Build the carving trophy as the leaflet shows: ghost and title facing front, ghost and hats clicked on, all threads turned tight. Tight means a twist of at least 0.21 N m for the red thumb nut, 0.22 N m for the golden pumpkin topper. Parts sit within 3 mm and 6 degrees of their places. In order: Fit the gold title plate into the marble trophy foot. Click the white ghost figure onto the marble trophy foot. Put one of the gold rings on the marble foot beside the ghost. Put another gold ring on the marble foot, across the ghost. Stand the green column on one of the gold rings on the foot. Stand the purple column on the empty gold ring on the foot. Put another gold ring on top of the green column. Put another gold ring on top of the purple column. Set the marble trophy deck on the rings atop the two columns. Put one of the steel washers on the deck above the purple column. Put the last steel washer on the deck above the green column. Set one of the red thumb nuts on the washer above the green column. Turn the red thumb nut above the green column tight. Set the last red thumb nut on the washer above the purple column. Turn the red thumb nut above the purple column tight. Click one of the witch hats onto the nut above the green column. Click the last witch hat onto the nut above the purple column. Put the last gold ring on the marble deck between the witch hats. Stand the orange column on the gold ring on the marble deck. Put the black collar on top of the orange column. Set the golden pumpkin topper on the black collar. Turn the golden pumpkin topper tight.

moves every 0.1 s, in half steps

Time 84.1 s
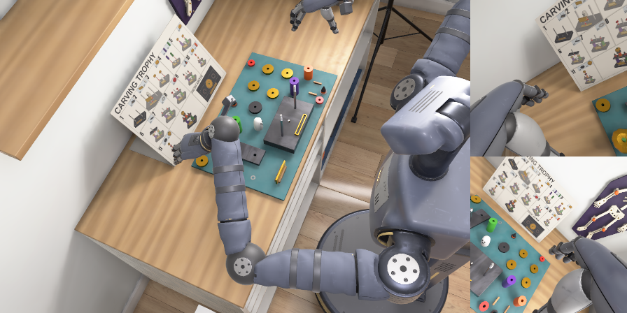C562 R525741473500600500404500527096t515488623i521606624m504606625r487607622l472604602e627707466 L438768391500600500596500474096t515512623i521394624m504394625r487393622l472396602e471747308

hold
L500498500
Re502496500 L500494500e500494500
R500502500e502490500 L500486500e500486500
Re504484500 L500480500e500480500
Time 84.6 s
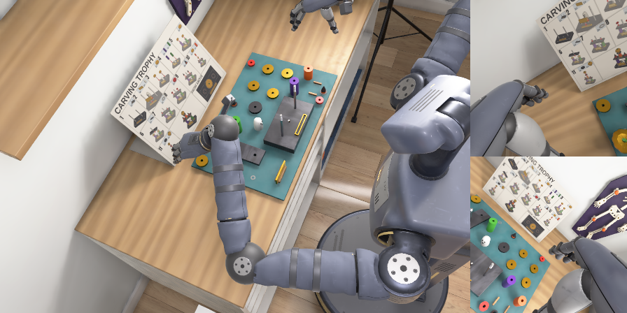C562 R524742473500600500404500527096t515488623i521606624m504606625r487607622l472604602e627706466 L438766391500600500596500474096t515512623i521394624m504394625r487393622l472396602e471746308

Re504480500 L500476500e500476500
Re504474500 L502470500e500470500
Re504470500 L502466498e500466500
Re504466500 L500462498e500462500
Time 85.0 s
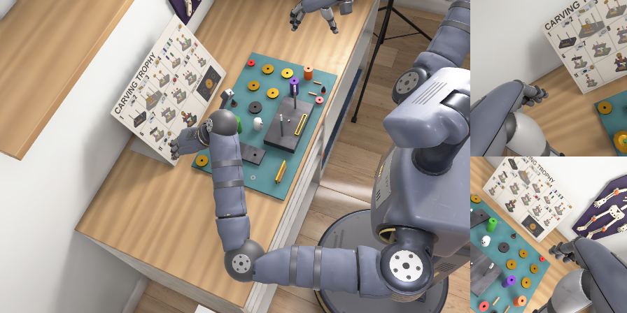C562 R524742473500600500404500527096t515488623i521606624m504606625r487607622l472604602e628700466 L438760391500600500596500473096t515512623i521394624m504394625r487393622l472396602e471739308

Re502464500 L500460500e500460500
Re502464500 L500458500e500458500
Re502464502 L500458500e500460500
Re500460502 L500458500e500458500
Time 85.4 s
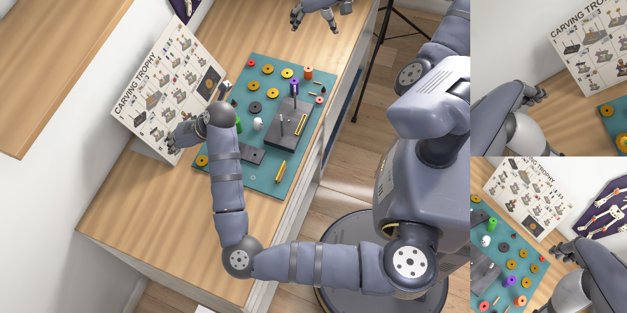C562 R524742473500600500404500527096t515488623i521606624m504606625r487607622l472604602e628693466 L438751391500600500596500474096t515512623i521394624m504394625r487393622l472396602e471731308

Re498458502 L500458500e500458500
Re498460502 L500462500e500460500
Re498462504 L500466498e500464498
R500498498e498468504 L500470498e500468498
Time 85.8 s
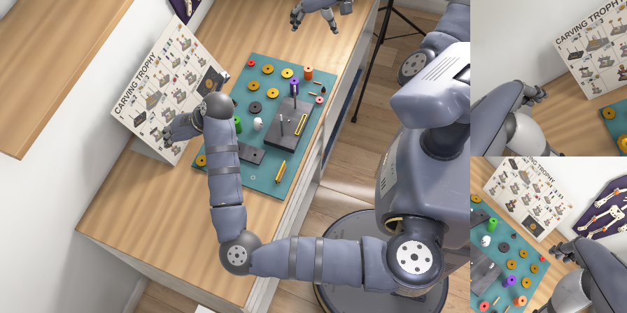C562 R525742473500600500404500527096t515488623i521606624m504606625r487607622l472604602e628684467 L438743391500600500596500473096t515512623i521394624m504394625r487393622l472396602e471722308

Re498474502 L500474500e500474500
Re498480502 L500480500e500480502
L500484500e500484500
R500498500 L500490500
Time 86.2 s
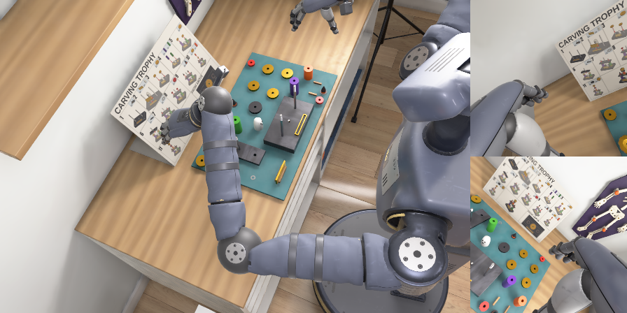C562 R525742473500600500404500527096t515488623i521606624m504606625r487607622l472604602e627680467 L438738391500600500596500474096t515512623i521394624m504394625r487393622l472396602e471717308

hold
hold
hold
B500500495
B500500481
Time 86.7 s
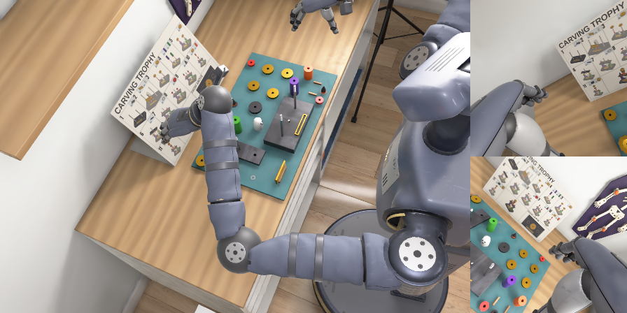C562 R525741473500600500404500527096t515488623i521606624m504606625r487607622l472604602e628680467 L438738391500600500596500473096t515512623i521394624m504394625r487393622l472396602e471717308

R502500502 B500500463
L504500504 B500500450
R506500504 B500500448
B500500458
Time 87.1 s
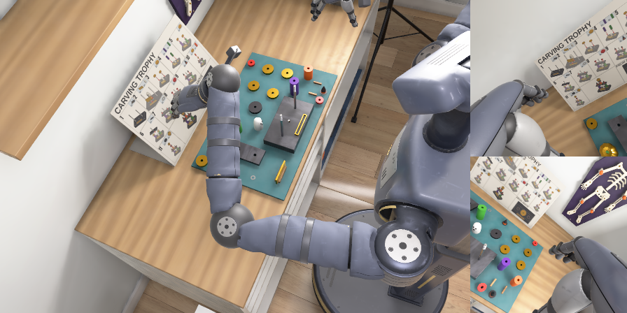C562 R542742480500600500408500539096t515488623i521606624m504606625r487607622l472604602e643680460 L446738410500600500592500461096t515512623i521394624m504394625r487393622l472396602e467717324

B500500477
R494498494
R492498493 L493500491
hold
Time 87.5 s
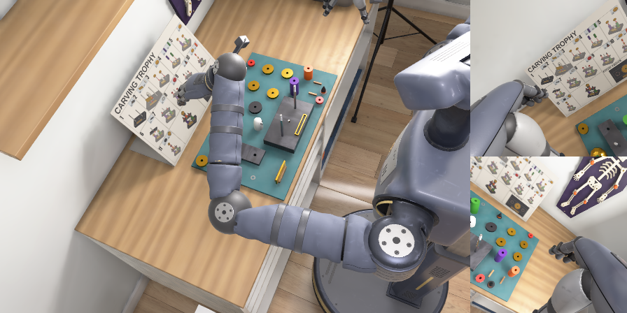C562 R547741481500600500410500543096t515488623i521606624m504606625r487607622l472604602e647680458 L448738415500600500590500457096t515512623i521394624m504394625r487393622l472396602e466717328

hold
hold
hold
L500500500
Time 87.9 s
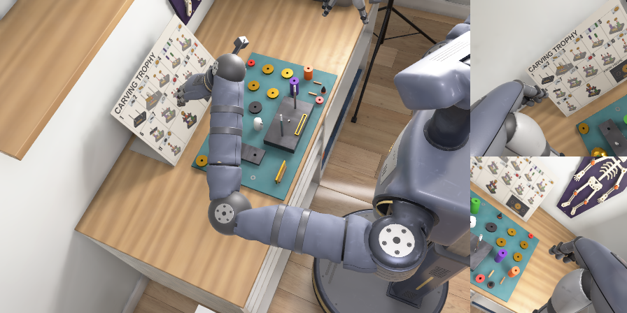C562 R547742482500600500410500543096t515488623i521606624m504606625r487607622l472604602e647680458 L448738415500600500590500457096t515512623i521394624m504394625r487393622l472396602e466717328

hold
hold
hold
hold
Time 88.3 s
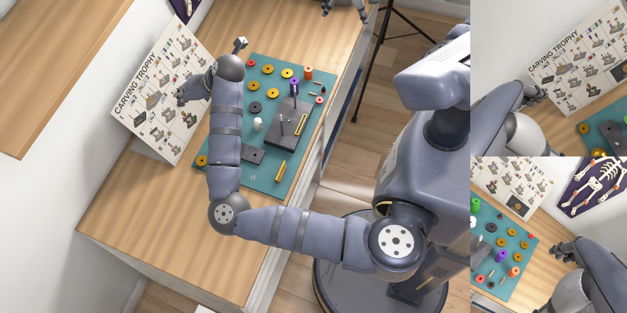C562 R547742481500600500410500543096t515488623i521606624m504606625r487607622l472604602e647680458 L448738415500600500590500457096t515512623i521394624m504394625r487393622l472396602e466717328

Ri501500500r500489501l500498501
Ri502500500m501500500r500458494l502476507
Rm502500500r502436467l506446496
Ri502500500m502500500r503448447l507438468
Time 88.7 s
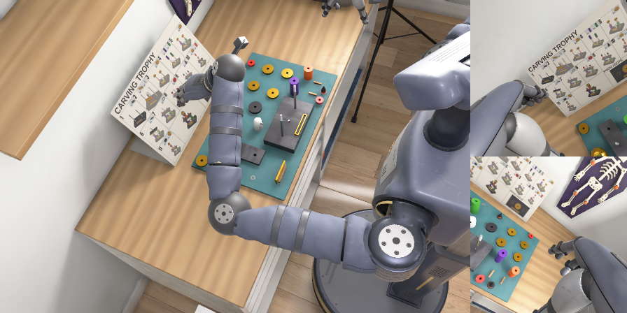C562 R547742481500600500410500543096t515488623i523605624m505606625r488564614l474578609e647680458 L448738415500600500590500457096t515512623i521394624m504394625r487393622l472396602e466717328

Rr502476456l504462454
Rl502488462
Rl500500484
Rt500501500i500499500m500499500r500501495l501500494
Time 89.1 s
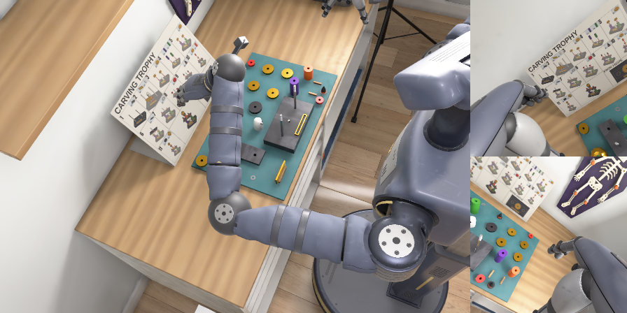C562 R547742481500600500410500543096t515488623i524605624m506606625r490540570l479539562e647680458 L448738415500600500590500457096t515512623i521394624m504394625r487393622l472396602e466717328

R490502493t500509501i500488501m500491500 L501500486
R475506486t500511501i500485501m500488500 L505500464
R456514475t500515501i500487500m500488500r500500499 L506500442
R439518461t500513500i500489500m500488500 L510500427
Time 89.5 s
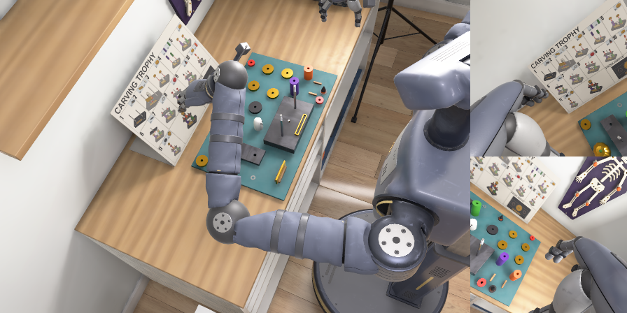C562 R542743479500600500410500543079t515499624i524591625m506595625r490540566l479539559e643681463 L449738409500600500590500457096t515512623i521394624m504394625r487393622l472396602e464719322

R431524453t500513500i500488500m500488500 L510502417
R432526449t500514500i500487500m500488500 L511500415
R445522456t500513500i500488500m500488500 L510500427
R464516469t500511500i500488500m500488500 L508498448
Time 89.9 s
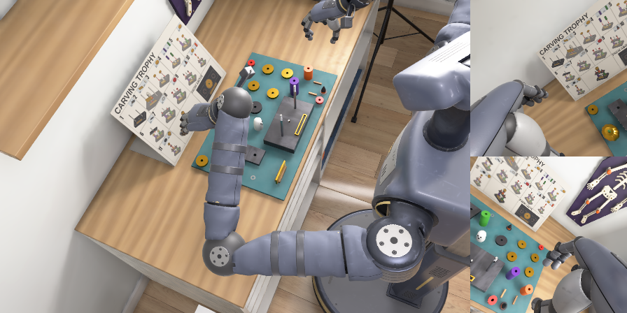C562 R528748469500600500410500543048t515516624i524576625m506580625r490540566l479539559e629696478 L451738391500600501591501457096t515512623i521394624m504394625r487393622l472396602e463722307

R476512478t500509500i500488500m500488500 L507500462
R480510478t500509500i500495500m500488500e440670529 L507500466e501496466
R478512478t500509500i500495500m500495500e433642515 L505500466
R465514465t500503500i500497500m500495500 L506498452
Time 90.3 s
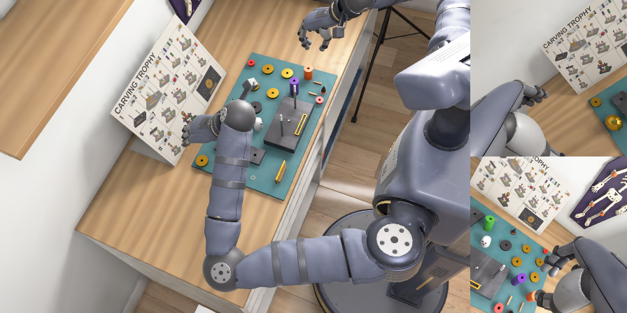C562 R523751464500600500410500543025t515527625i524566625m506567625r490540566l479539559e617725484 L452738384500600500590500457096t515512623i521394624m504394625r487393622l472396602e463722299

R454524448t500504500m500497500 L507500430
R449530436t501508498i499495499m500494499r500500499 L509502414
R449532432t500502500i500499500m500498500 L511500411
R453534432 L513500413
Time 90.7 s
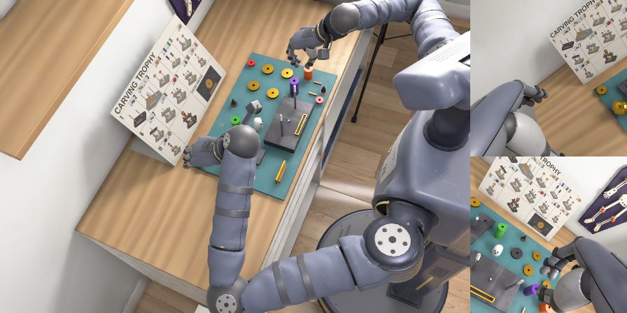C562 R513757452500600500410500543013t516533624i523561625m506562625r490540566l479539559e596743483 L454738367500600500591500457096t515512623i521394624m504394625r487393622l472396602e465723283

R457536435i500502500 L513498415
R461538435 L512500417
R463538433 L512500419
R465540431 L509500429
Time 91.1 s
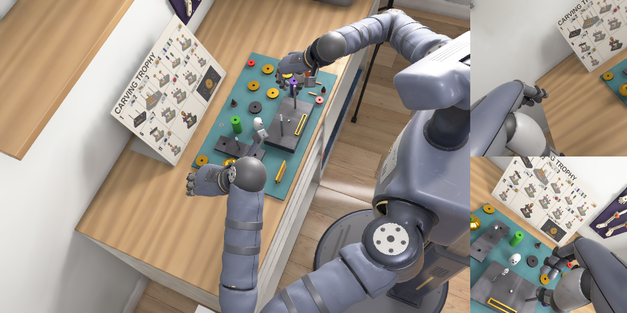C562 R504765438500600500410500543017t515530625i523563625m506563625r490540566l479539559e579754476 L457738349500600500590500457096t515512623i521394624m504394625r487393622l472396602e473723265

R469542429 L508498442
R471546432 L507500464
R475548434 L503500486
R479550434
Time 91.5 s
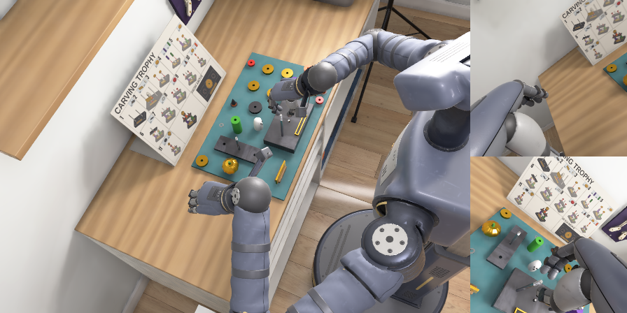C562 R498774423500600500410500543018t515530625i523563625m506563625r490540566l479539559e568762467 L458738341500600500590500457096t515512623i521394624m504394625r487393622l472396602e478722256

R481554434
R485558437
R489560439e483530463
R490564443e491528465
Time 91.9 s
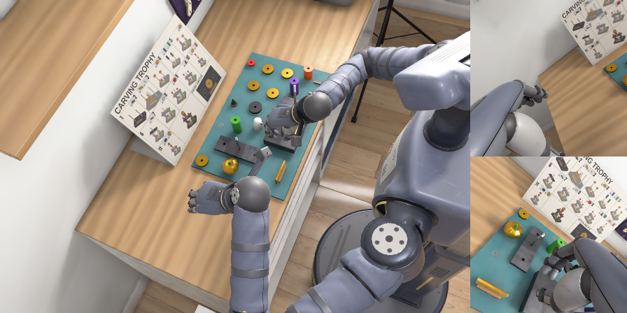C562 R494787409500600500410500543018t515530625i523563625m506563625r490540566l479539559e562769458 L458738341500600500590500457096t515512623i521394624m504394625r487393622l472396602e478722256

R494568449e499528466
R497570460e508526471
R498568470e514524479 L500500500
R499556482e513518487
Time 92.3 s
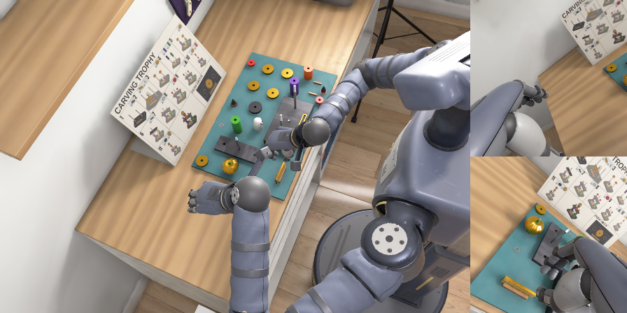C562 R493801400500600500410500543018t515530625i523563625m506563625r490540566l479539559e563775452 L458738341500600500590500457096t515512623i521394624m504394625r487393622l472396602e478722256

R501542492
R500524498
hold
hold
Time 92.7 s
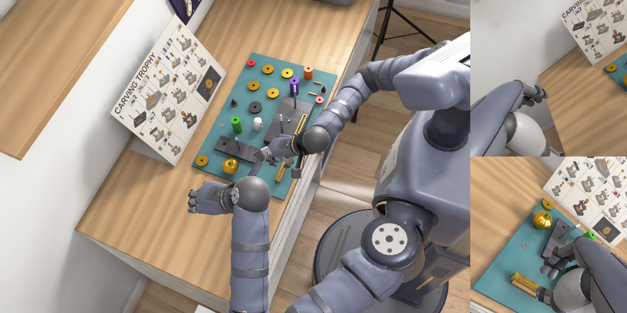C562 R493807399500600500410500543018t515530625i523563625m506563625r490540566l479539559e565777451 L458738341500600500590500457096t515512623i521394624m504394625r487393622l472396602e478722256

hold
hold
R498522498
R496544498500502500500
R498548498
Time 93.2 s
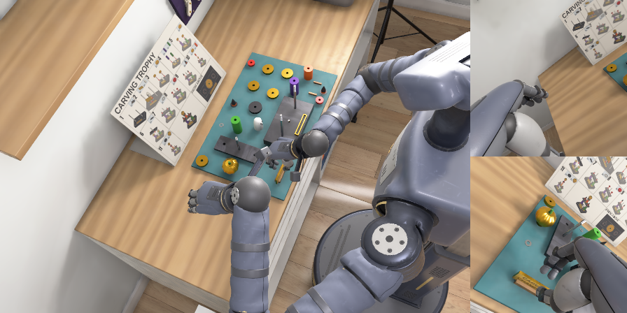C562 R493813399500600500410500544018t515530625i523563625m506563625r490540566l479539559e566778450 L458738341500600500590500457096t515512623i521394624m504394625r487393622l472396602e478722256

R500538498t500505500i500497500m500495500
R500524500t500506500i500496500
R500514500t500506500m500494500
R500506500t500505500i500496501m500494500
